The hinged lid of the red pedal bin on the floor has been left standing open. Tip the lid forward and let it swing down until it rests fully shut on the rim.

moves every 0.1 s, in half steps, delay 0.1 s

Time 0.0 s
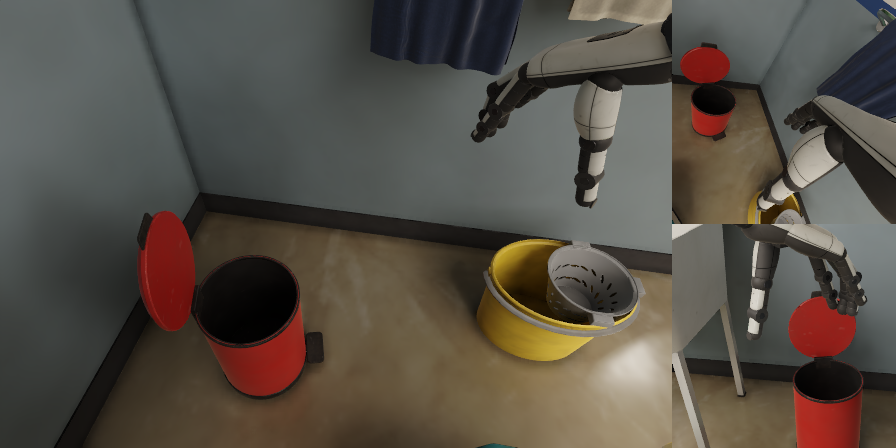C549 R567586356500600500443500582137t521485675i530648677m506649678r482650673l460647646e579459251

hold
R486502499500498500500
R464506498500496500500
R439514499502494500500
R420518501502490502500
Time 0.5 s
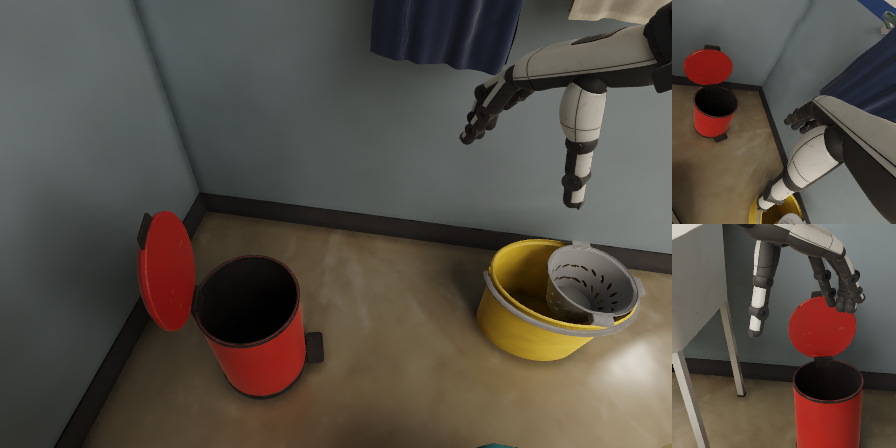C549 R561587356500600500441500581137t521484675i530648677m506649678r482650673l460647646e579459251

R404522500502486502500
R399524503503482503500
R395528502503480505500
R399528505503480505500
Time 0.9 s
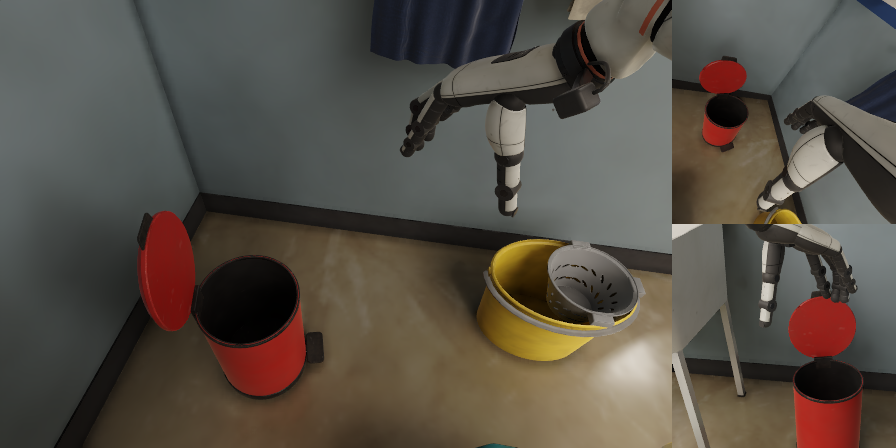C549 R540593357499600501432498574137t521484675i530648677m506649678r482650673l460647646e575461257

R396528506503478505500
R398528507505476507500
R400530507505474507500
R400532509505474507500
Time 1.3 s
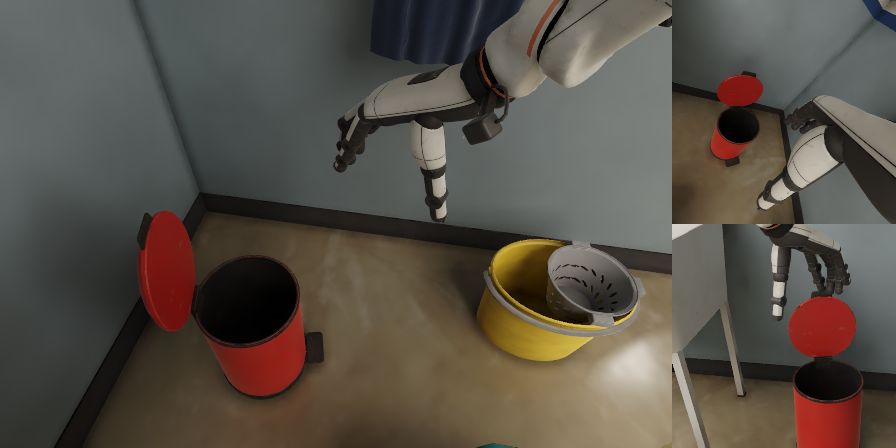C549 R518600358496600502421496561137t521484675i530648677m506649678r482650673l460647646e569464267

R399530511505476507500
R399530511505476507500
R399532511505474507500
R397534513503474507500
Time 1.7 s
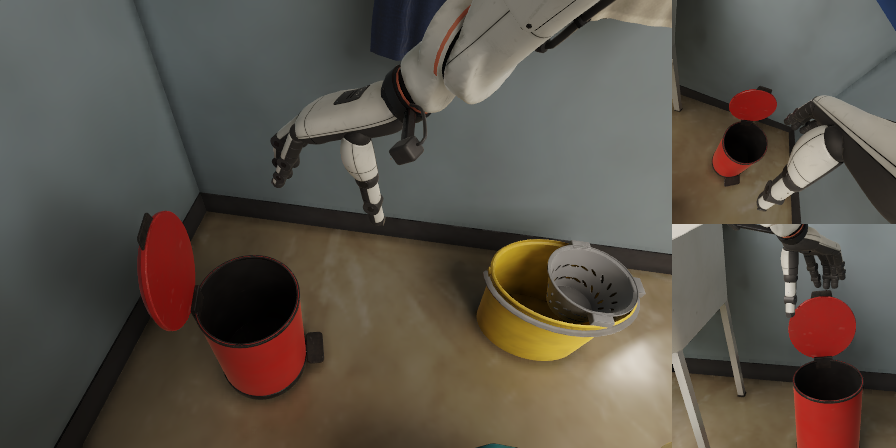C549 R495607360493600504411492544137t521484675i530648677m506649678r482650673l460647646e560471279

R399534513503476507500
R399534513505478507500
R401532512505480507500
R399532511505480507500
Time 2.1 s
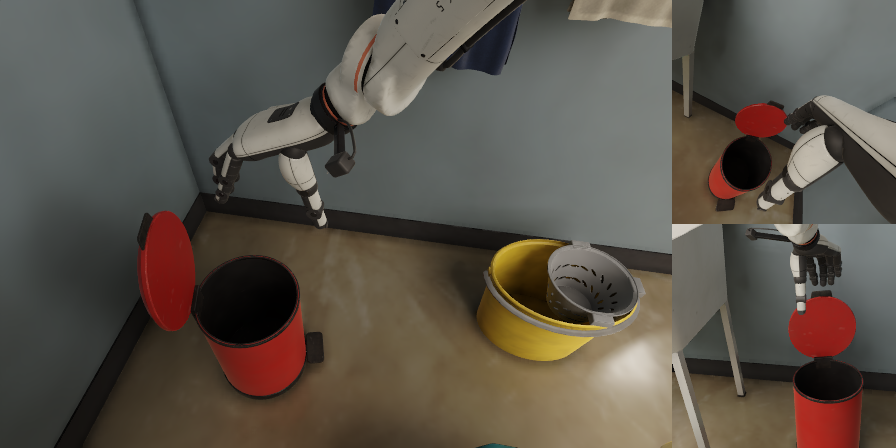C549 R470617363490599503404489525137t521484675i530649677m506649678r482650673l460647646e546486291

R401534512503480507500
R399534511503482507500
R400534509503484507500
R400534509505486505500
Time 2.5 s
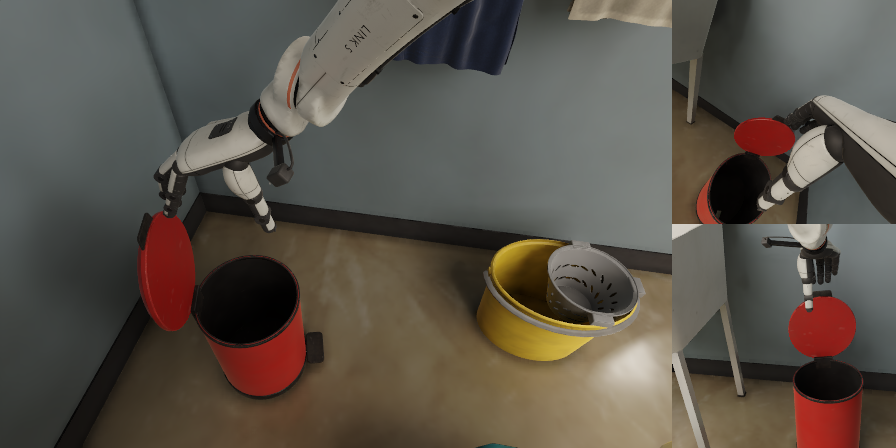C549 R447625365487599502401487511137t521484675i530649677m506649678r482650673l460647646e534501298

R412532508505490505500
R421526506503494505500
R438522505501496504500
R454514504503496505500
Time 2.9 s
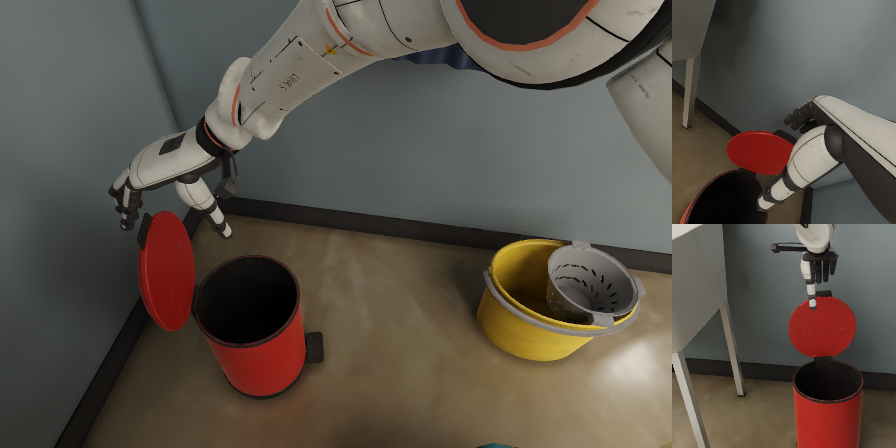C549 R430632365486599502401486505137t521484675i530649677m506649678r482650673l460647646e525515300

R475508503
R489500502
hold
R502496500500500502500
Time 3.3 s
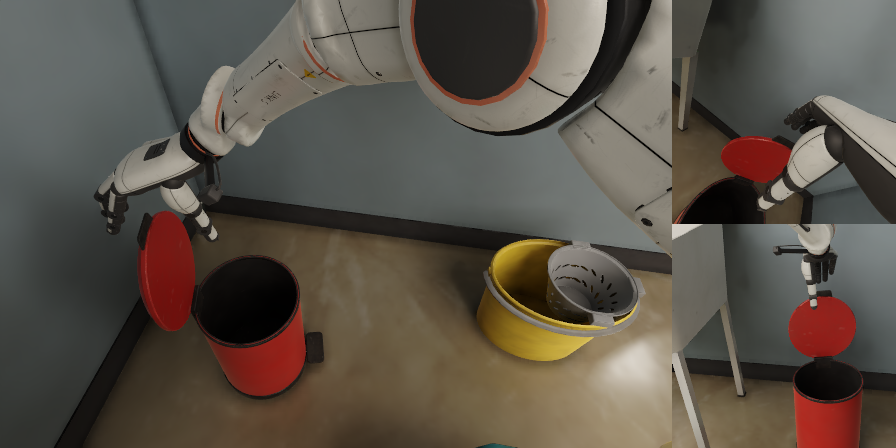C549 R426633366485599503401485503137t521484675i530649677m506649678r482650673l460647646e524518300

hold
hold
R496508499
R486522497
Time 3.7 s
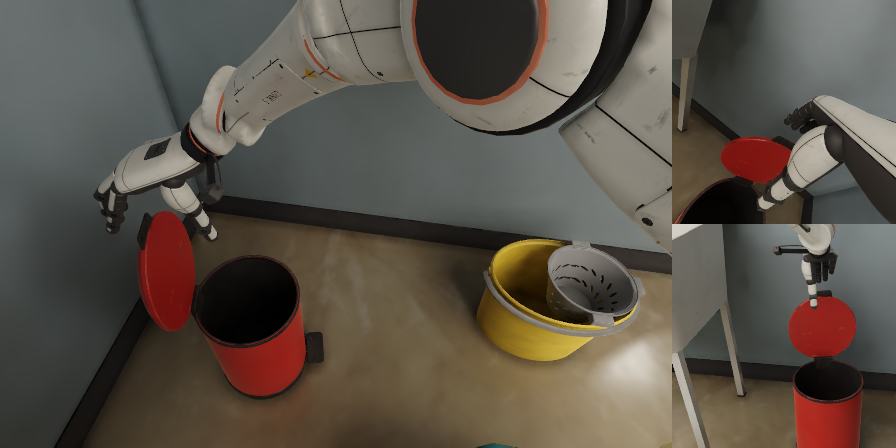C549 R426633366484599503401484503137t521484675i530649677m506649678r482650673l460647646e524518300

R485536495
R493538496
R507536497
R520532500
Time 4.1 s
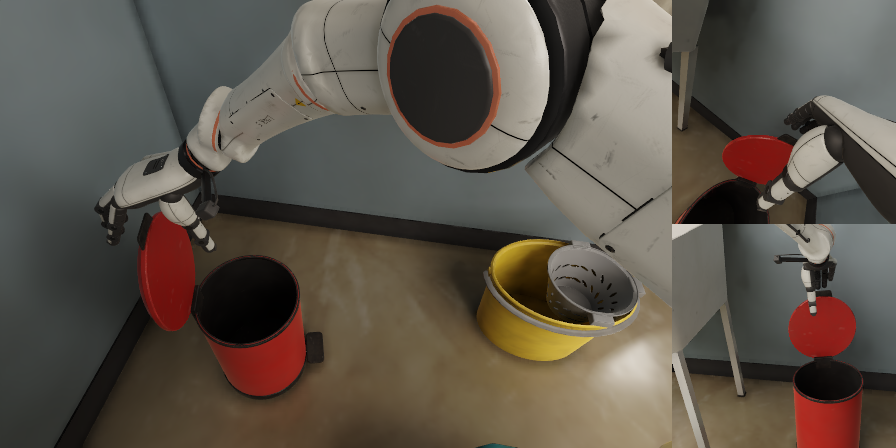C549 R424641365485599503401485503137t521484675i530649677m506649678r482650673l460647646e522525301

R535524501
R542512503
R546502504
R549498502500500498500
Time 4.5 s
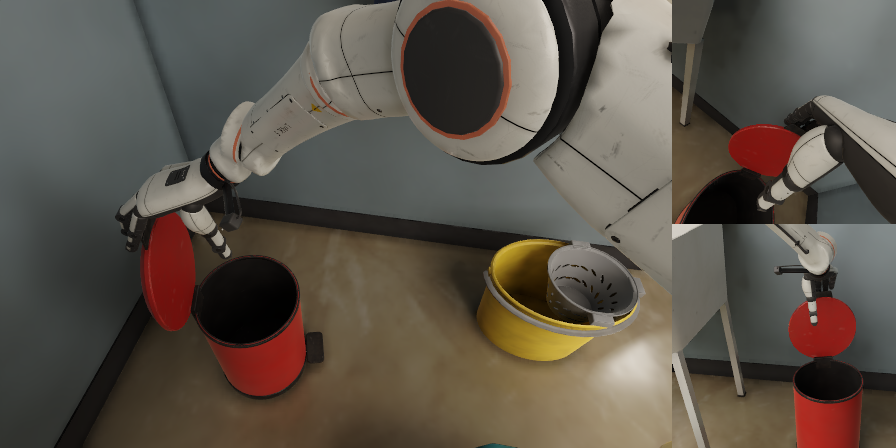C549 R431645366484599503401484503137t521484675i530649677m506649678r482650673l460647646e524525302

R557498502499500496500
R563498503499500496500
R569502504499500496500
R572504505499500494500
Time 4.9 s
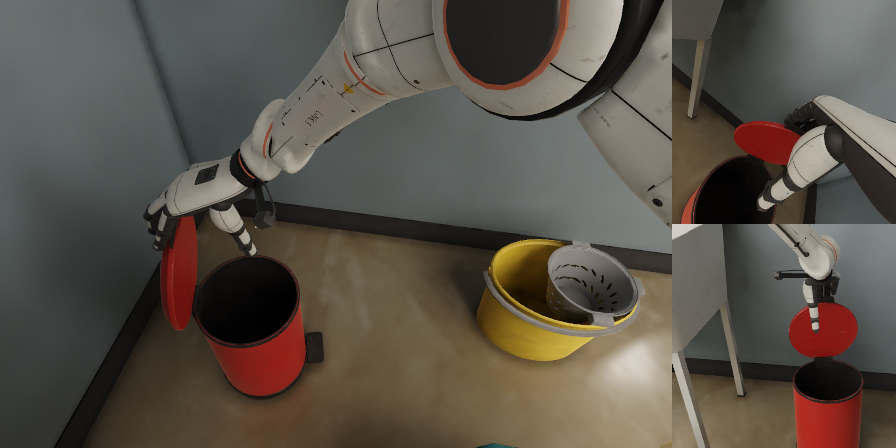C549 R444646367486599504401486503137t521484675i530649677m506650678r482650673l460647646e528519304

R573510503498500491500
R575514504498500491500
R578516500498500491500
R579512496500500492500
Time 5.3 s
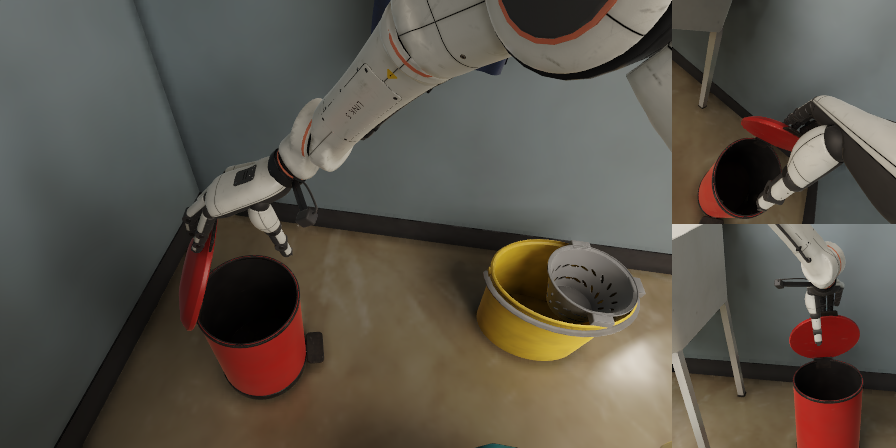C549 R460648368491599503401490504137t521484675i530649677m506650678r482650673l460647646e534515306

R581494487500500490500
R579468476498500491500
R571450472497500493500
R563448473499500494500
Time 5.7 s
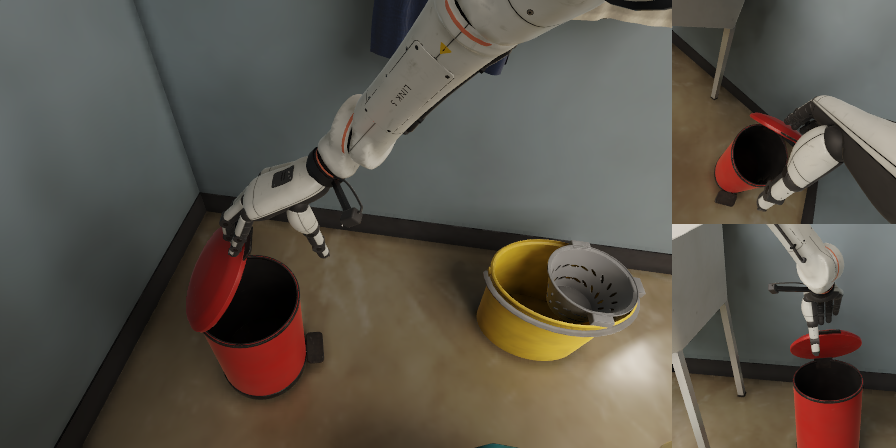C549 R477645365496600503400496504137t521484675i530649677m506649678r482650673l460647646e542507306

R548456477
R536464483
R521478490497500497500
R507488495
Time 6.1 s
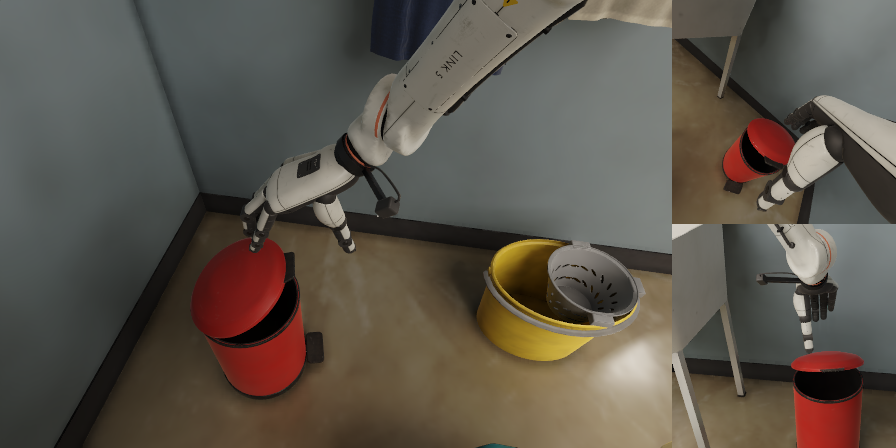C549 R487637361497600504400497504137t521484675i530649677m506649678r482650673l460647646e548495301

hold
hold
hold
hold
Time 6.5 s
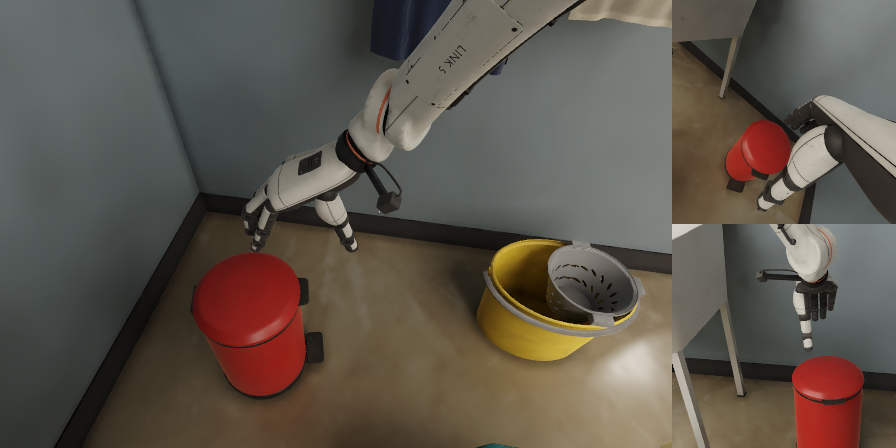C549 R488636361498600502400498504137t521484675i530649677m506649678r482650673l460647646e548494301

hold
R502498498
hold
hold
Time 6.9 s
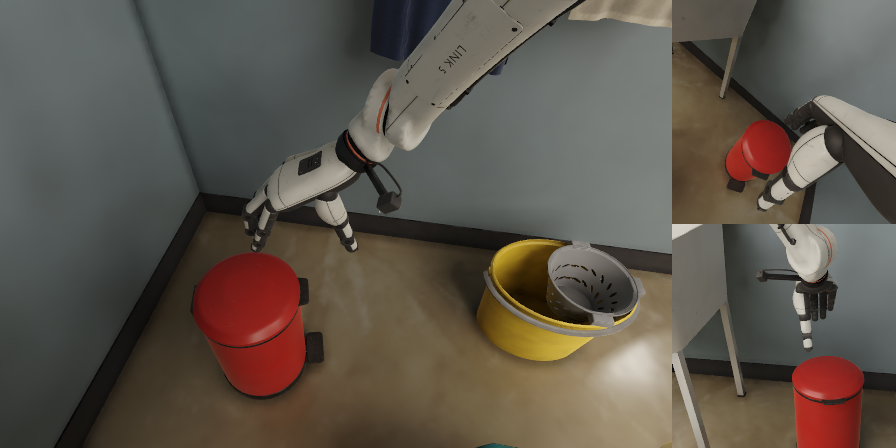C549 R488636361499600502400498504137t521484675i530649677m506649678r482650673l460647646e548494301

hold
hold
hold
hold
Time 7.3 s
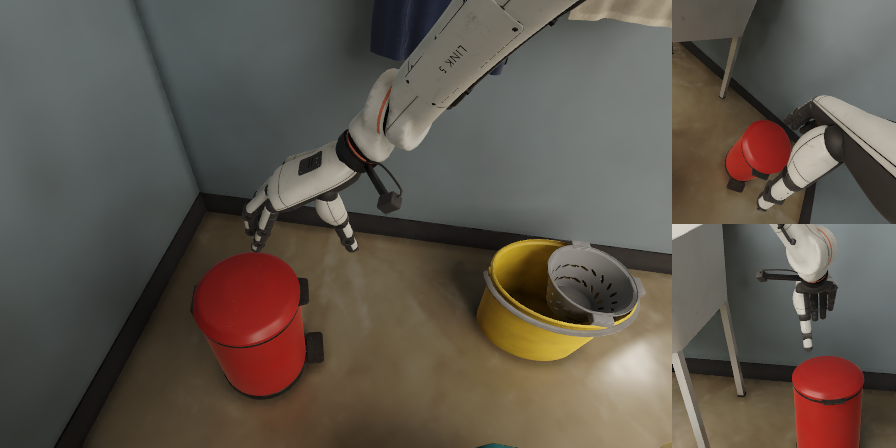C549 R488636361499600502400498504137t521484675i530649677m506649678r482650673l460647646e548494301

done
